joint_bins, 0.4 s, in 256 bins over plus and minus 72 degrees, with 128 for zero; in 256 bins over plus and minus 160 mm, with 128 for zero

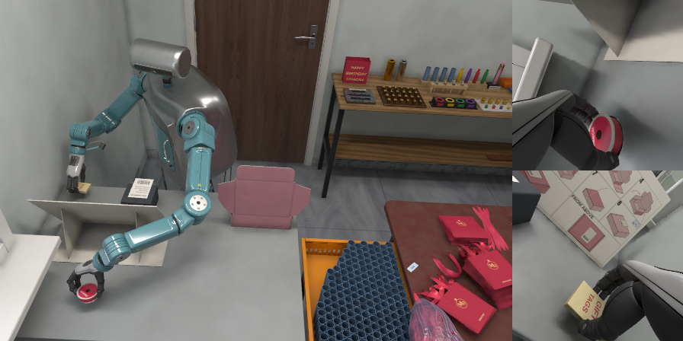R joints 50 19 -46 108 37 -81 4, 507 -34 834, 7 -5 -100, 64 77 0, 45, tips 15 16 124, 21 76 126, 4 76 125. L joints 56 59 -36 67 84 -56 -61, 612 493 842, 24 23 -94, -70 71 0, 55, tips 15 -11 124, 21 -82 125, 4 -81 125. Torso joints 234. Base. Camera 623 1420 2041, -43 -63 -64, -85 53 5

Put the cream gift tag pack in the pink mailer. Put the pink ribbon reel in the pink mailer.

128 139 142 154 148 111 136 80 128 128 128 128 128 128 128 128 128 134 145 138 128 155 101 109 107 128 128 128 128 128 128 128 128 128 129 128 128 128
